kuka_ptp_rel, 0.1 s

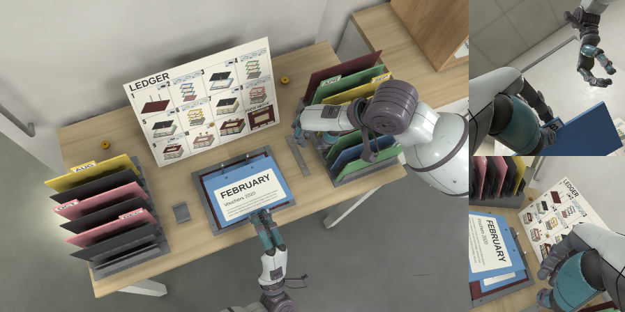R joints 106 44 -58 90 82 -77 -3, 834 -194 250, -1 -1 -100, 73 69 -2, 13, tips 21 41 153, 34 75 155, 9 75 154. L joints 78 33 -88 111 -78 -83 101, 720 -15 134, 100 -3 1, 1 4 -100, 0, tips 22 -48 152, 31 -68 154, 3 -67 153. Torso joints 425. Base. Camera 539 124 1114, 35 -13 -93, -36 -93 -1

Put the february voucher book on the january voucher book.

R: GRIP(13.0)
L: PTP_REL {A1 0.12, A2 -0.04, A3 -0.11, A4 -0.54, A5 -0.54, A6 0.14, A7 0.67}
